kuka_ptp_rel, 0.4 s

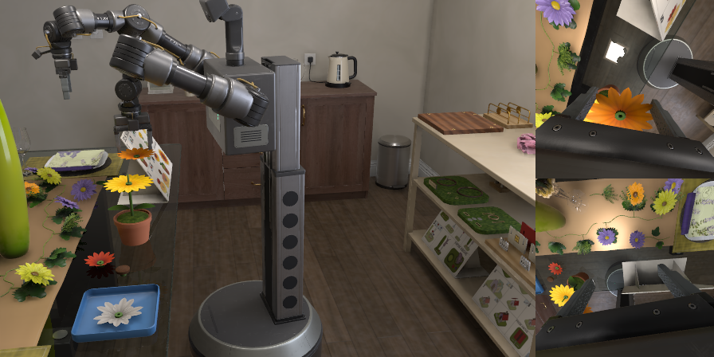R joints 130 -4 -142 48 -85 64 126, 621 -161 435, 0 0 -100, 0 -100 0, 110. L joints 119 10 -102 118 -70 21 112, 418 58 270, 1 0 -100, -100 -6 -1, 91. Torso joints 711. Base. Camera 460 1817 833, -26 -89 -37, -96 28 -1

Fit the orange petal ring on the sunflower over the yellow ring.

R: PTP_REL {A1 0.04, A2 0.19, A3 0.14, A4 0.12, A5 -0.06, A6 -0.14, A7 -0.05}
L: PTP_REL {A1 3.28, A2 9.41, A3 -7.90, A4 0.18, A5 2.40, A6 0.91, A7 -6.31}
L: GRIP(78.5)
